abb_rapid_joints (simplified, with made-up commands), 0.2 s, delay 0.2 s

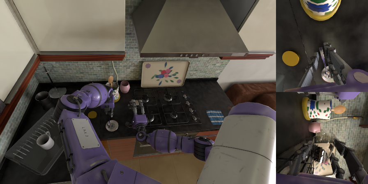R joints 56 15 -77 71 -52 -65 -148, 649 120 112, 99 16 -4, 7 -17 98, 68. L joints 84 54 -101 62 102 -52 -150, 636 316 41, 4 1 -100, 11 -99 0, 25. Torso joints 517. Camera 67 178 931, 66 -7 -75, -2 -100 8
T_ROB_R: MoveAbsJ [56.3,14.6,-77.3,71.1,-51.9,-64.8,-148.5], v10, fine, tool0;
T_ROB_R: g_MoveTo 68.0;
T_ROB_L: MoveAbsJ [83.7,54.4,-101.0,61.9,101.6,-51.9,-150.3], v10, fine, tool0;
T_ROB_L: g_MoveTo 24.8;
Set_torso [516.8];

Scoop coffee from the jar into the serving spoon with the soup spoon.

T_ROB_R: g_MoveTo 58.9;
T_ROB_L: MoveAbsJ [82.6,53.5,-100.8,61.0,100.9,-50.9,-150.5], v30, fine, tool0;
